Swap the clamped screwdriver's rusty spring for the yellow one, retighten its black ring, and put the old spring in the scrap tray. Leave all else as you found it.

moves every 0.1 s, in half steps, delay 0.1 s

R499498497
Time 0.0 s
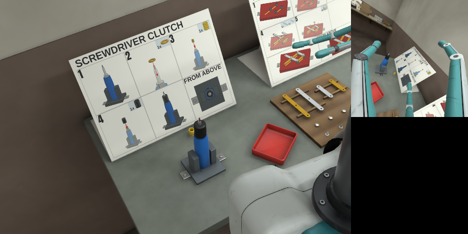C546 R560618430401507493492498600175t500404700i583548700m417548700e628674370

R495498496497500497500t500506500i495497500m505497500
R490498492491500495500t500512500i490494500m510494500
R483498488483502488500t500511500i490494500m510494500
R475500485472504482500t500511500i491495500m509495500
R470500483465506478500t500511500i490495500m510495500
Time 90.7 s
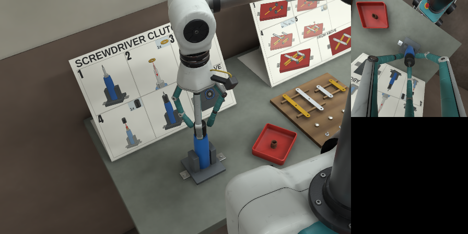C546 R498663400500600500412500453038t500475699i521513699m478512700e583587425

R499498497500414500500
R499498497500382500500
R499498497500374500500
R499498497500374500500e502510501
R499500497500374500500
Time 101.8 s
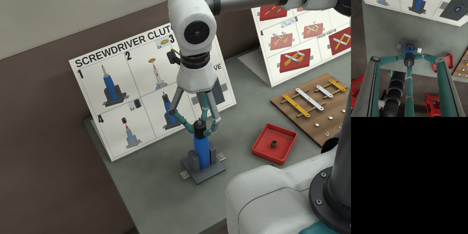C546 R498663400500600500600500507023t500481699i515509699m485509699e583594425

R499498497500626500500
R499498497500622500500t500513496i484490494m517488493
R499498497500598500500t500514495i482489493m519487492
R499496497501572498500
R499496497501552498500t500514496
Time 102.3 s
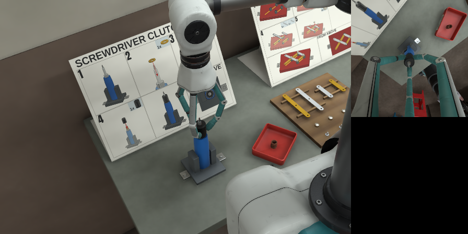C546 R498663400500600500565500424023t500482699i515509699m484509699e583592425

R498498499501546498500
R498498499500544500500
R498496499502544501500
R499496497502544501500
R497498497500544500500
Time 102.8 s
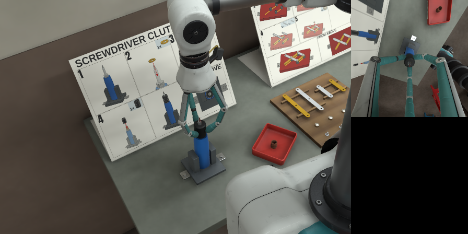C546 R498663400500600500532500405023t500482699i515509699m485510699e582592425

R496498499500546500500t500513496m517485492
R498498499500546500500
R498496499500544500500i479493493m515484493e504490499
R498496499500544500500
R500496500500546500500i477495492m513483493
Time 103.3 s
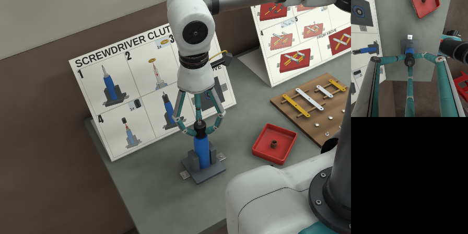C546 R497663400500600500498500400023t500482699i518507699m487511699e582591425

R500498500502546501500
R500498500502546501500
R500498500501544498500i476496492m511482493
R500498500500546500500
R498498499500546500500i474497492m511479493
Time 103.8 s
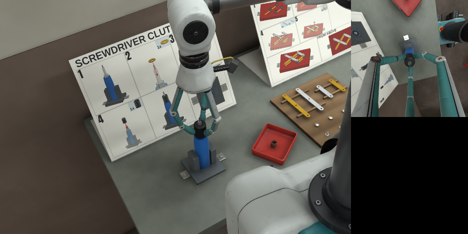C546 R498663400500600500464500407023t500482699i517506699m487512699e582590425

R498496499502546501500i474499492m510477493
R498496499500544500500i474501492m509475493
R498498499500530500500
R498498499500516500500t501513496i473502492
hold
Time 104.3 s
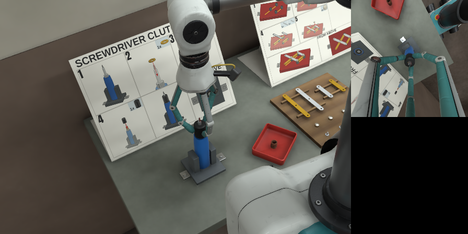C546 R498663400500600500437500423023t500482698i517505699m488513699e582589425

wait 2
Rt500506498i488499497m507490497
Rt500499500i500499500m500500501
Ri500501500m499500500
Rt500499500i500502500m497499500
Rt500498500i500502500m497499500
R499498497t500497500i501502500m497500500
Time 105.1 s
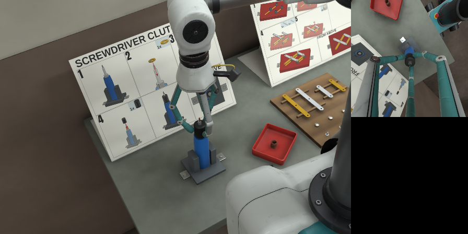C546 R498663401500600500435500424028t500480699i520506700m486515699e582589425

Rt500494501i505506500m493502500
Ri504507500m493501500
Rt500496500i502505500m494499500
Rt500498500
R499490497
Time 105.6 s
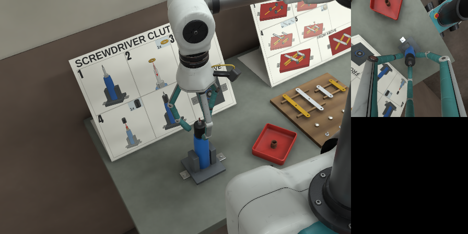C546 R498663401500600500435500424041t500473699i524513700m477514699e582589425

R499478496
R501458496503500503500t500494500i504503500m495502500
R504440495506500513500t500491500i507505500m492504500
R506430494510500520500
R509428492514500528500
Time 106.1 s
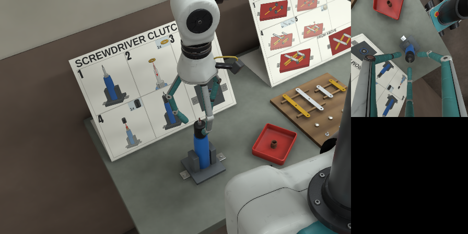C546 R498655401496600502435499424056t500465699i529517700m471517699e584586425

R514432490514500532500
R523438487516500535500
R533444484516500535500
R539450479514500534500
R537460479511500529500
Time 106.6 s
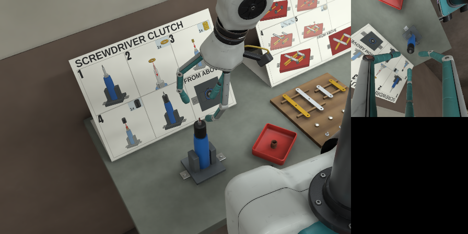C546 R501641399470595514436491424059t500464699i531518700m469518699e602582421

R529472482509498522500e581502473
R516482489506498513500e555500481
R506490494e529502489
hold
hold
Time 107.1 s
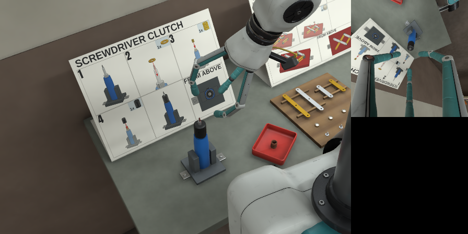C546 R506636397458589519438487423059t500464699i531518700m469518699e616582417

hold
hold
hold
hold
hold
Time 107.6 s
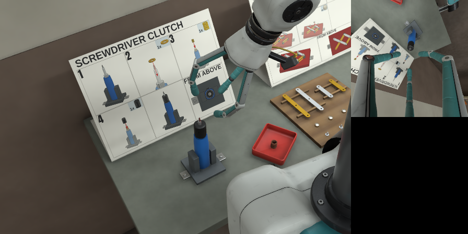C546 R506636397458589519438487423059t500464699i531518700m469518699e616582417

hold
hold
hold
hold
hold
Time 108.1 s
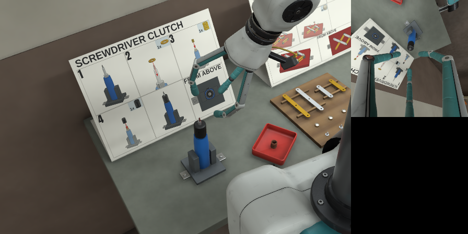C546 R506636397458589519438487423059t500464699i531518700m469518699e616582417

done
